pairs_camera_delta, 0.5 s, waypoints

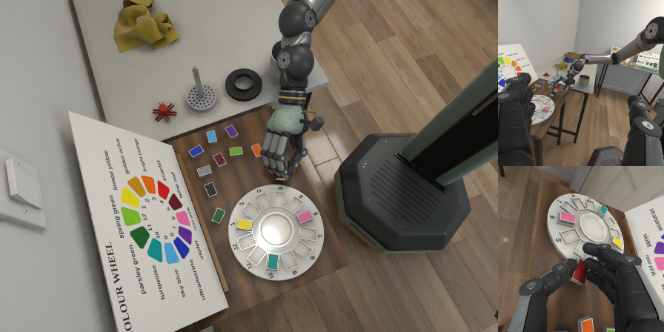R 82 9 736, -6 97 25, -80 10 -59, 8, tips 0 -14 145, 23 12 146, 0 12 146, -23 13 147. L 385 146 394, -54 -75 38, 83 -54 11, 126, tips 0 76 145, 23 -74 147, 0 -74 147, -23 -74 147. Camera 748, 0 -37 -93

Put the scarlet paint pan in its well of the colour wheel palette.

R: position x=-3 y=+52 z=-20 rotation rx=-0.2 ry=+1.6 rz=+4.7 grip=-2 thumb thumb_x=+0 thumb_y=+1 thumb_z=-1 index index_x=+0 index_y=+0 index_z=+0 middle middle_x=+0 middle_y=+0 middle_z=+0 ring ring_x=+0 ring_y=-3 ring_z=-1 | L: position x=+0 y=+0 z=+0 rotation rx=+0.0 ry=-0.1 rz=+0.0
